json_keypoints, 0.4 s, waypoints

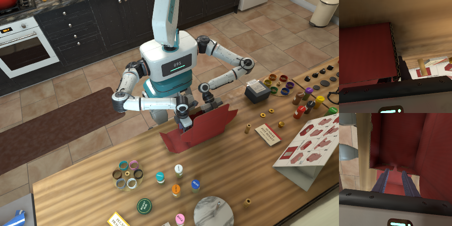R 447 -133 88, -2 2 -100, 100 -3 -2, 43. L 495 107 24, 76 4 -65, -3 100 3, 20. Base. Camera 1053 -450 1166, -56 22 -80, 46 89 -7
{"right": {"points": [449.1, -134.8, 207.6, 415.8, -131.8, 88.2, 478.7, -133.4, 87.2]}, "left": {"points": [404.0, 101.8, 101.8, 494.7, 126.7, 24.7, 495.8, 86.9, 23.4]}, "base": [0.0, 0.0, 0.000]}

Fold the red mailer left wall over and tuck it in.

{"right": {"points": [449.5, -136.1, 199.6, 415.6, -133.6, 80.3, 478.3, -135.2, 79.0]}, "left": {"points": [403.7, 106.3, 91.1, 497.7, 129.9, 17.7, 498.4, 91.0, 16.4]}, "base": [0.2, -0.3, -0.001]}
